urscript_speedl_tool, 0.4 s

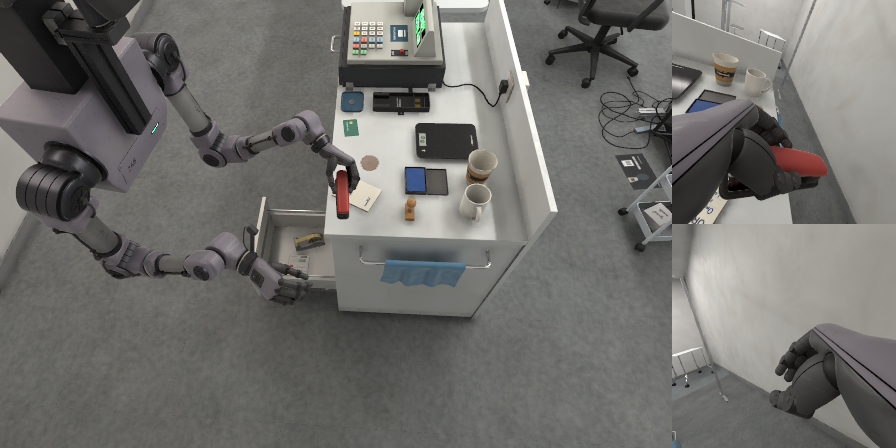R -119 960 417, 86 51 7, 30 -38 -88, 20, tips 15 29 124, 22 64 125, 5 64 126, -12 65 122, -32 66 110. L -20 984 722, 2 58 -82, -99 -7 -7, 29, tips 15 -21 124, 22 -67 126, 5 -64 126, -12 -60 122, -31 -61 110. Base. Camera 1888, -4 85 52, 100 4 0

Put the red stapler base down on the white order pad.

speedl(in_tool([0.000, 0.000, 0.000, 0.00, 0.00, 0.00]), a=5) # right
rq_move(201) # right
set_thumb([0.000, 0.000, 0.000]) # right
set_index([0.000, 0.000, 0.000]) # right
set_middle([0.000, 0.000, 0.000]) # right
set_ring([0.000, 0.000, 0.000]) # right
set_little([0.000, 0.000, 0.000]) # right
speedl(in_tool([-0.073, -0.068, -0.047, 0.52, 0.02, -0.45]), a=5) # left
rq_move(216) # left
set_thumb([0.000, 0.000, 0.000]) # left
set_index([0.000, 0.000, 0.000]) # left
set_middle([0.000, 0.000, 0.000]) # left
set_ring([0.000, 0.000, 0.000]) # left
set_little([0.000, 0.000, 0.000]) # left
set_base([0.000, 0.000, 0.000])
